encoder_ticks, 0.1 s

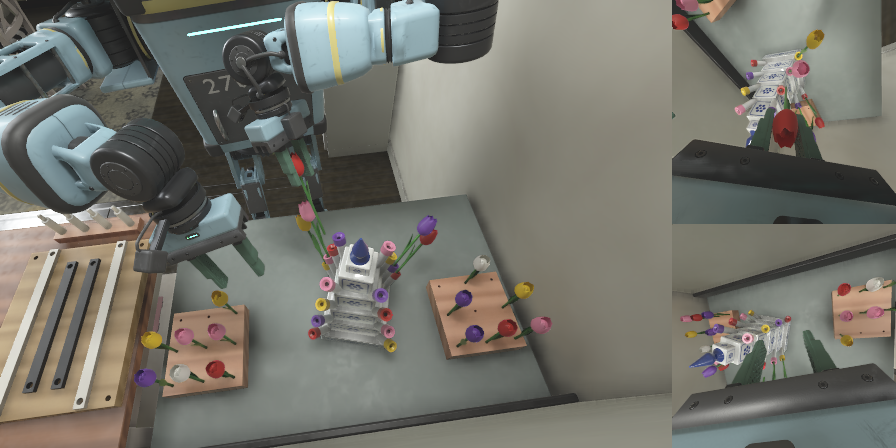R joints 112 31 -92 97 -94 72 74, 531 -79 402, 32 22 -92, -5 -97 -25, 52. L joints 117 16 -95 127 80 -99 150, 354 53 386, 45 17 -88, -61 77 -17, 27. Torso joints 503. Base. Camera 763 27 853, -52 11 -85, 26 97 -3
3317,2395,999,3154,984,2871,2886,52,3377,2230,972,3492,2960,916,3756,27,503,0,0,2048

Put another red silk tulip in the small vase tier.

3317,2395,999,3154,984,2871,2886,52,3376,2235,971,3489,2957,918,3748,26,503,0,0,2048
